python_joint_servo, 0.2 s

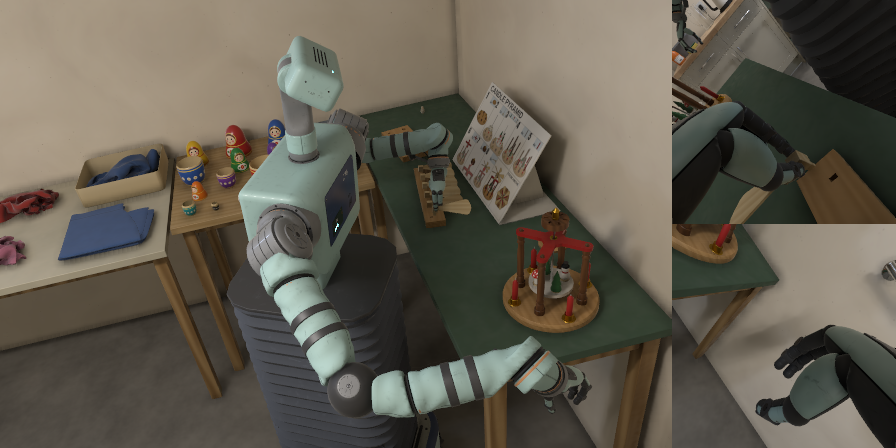R joints 45 50 -28 79 96 -76 -3, 574 -272 943, 0 0 -100, 72 70 0, 35, tips 12 15 104, 18 63 106, 4 63 105. L joints -27 44 29 112 129 -116 -39, 195 431 873, -7 -2 -100, -30 95 0, 1, tips 13 -29 104, 14 -47 106, 5 -37 56. Torso joints 297. Base. Camera 549 -1029 1897, -35 74 -57, 93 32 -16
right.servo_j([0.782, 0.869, -0.493, 1.377, 1.682, -1.334, -0.050])
right.gripper.move(0.035)
right.move_thumb(0.012, 0.015, 0.104)
right.move_index(0.018, 0.063, 0.106)
right.move_middle(0.004, 0.063, 0.105)
left.servo_j([-0.469, 0.766, 0.508, 1.958, 2.246, -2.022, -0.689])
left.gripper.move(0.001)
left.move_thumb(0.013, -0.029, 0.104)
left.move_index(0.014, -0.047, 0.106)
left.move_middle(0.005, -0.037, 0.056)
torso.move(0.297)
base.move(0.000, 0.000, 0.000)

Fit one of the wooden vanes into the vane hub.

right.servo_j([0.783, 0.869, -0.493, 1.376, 1.683, -1.334, -0.051])
right.move_thumb(0.013, 0.015, 0.104)
left.servo_j([-0.381, 0.836, 0.431, 2.015, 2.247, -1.982, -0.594])
left.gripper.move(0.000)
left.move_thumb(0.015, -0.050, 0.096)
left.move_index(0.017, -0.027, 0.096)
left.move_middle(0.005, -0.037, 0.054)
